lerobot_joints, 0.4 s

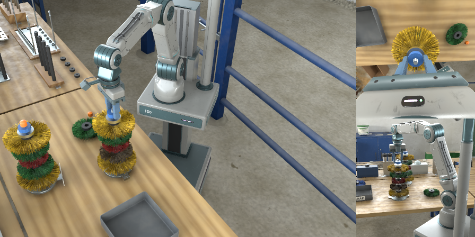R joints -1 19 -10 81 3 81 -152, 563 -50 1094, -1 1 -100, -59 -81 0, 41. Torso joints 439. Base. Camera 1478 436 1944, -73 -20 -65, -30 95 5
{"j1.pos": -1.4, "j2.pos": 18.6, "j3.pos": -9.8, "j4.pos": 81.3, "j5.pos": 3.4, "j6.pos": 80.8, "j7.pos": -152.4, "grip.pos": 37, "t1.pos": 439.2, "forward.pos": 0.0, "left.pos": 0.0, "turn_left.pos": 0.0}

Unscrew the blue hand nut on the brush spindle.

{"j1.pos": -4.5, "j2.pos": 19.0, "j3.pos": -14.0, "j4.pos": 80.8, "j5.pos": 4.7, "j6.pos": 81.5, "j7.pos": -123.2, "grip.pos": 51, "t1.pos": 439.1, "forward.pos": -0.2, "left.pos": 0.0, "turn_left.pos": 0.0}
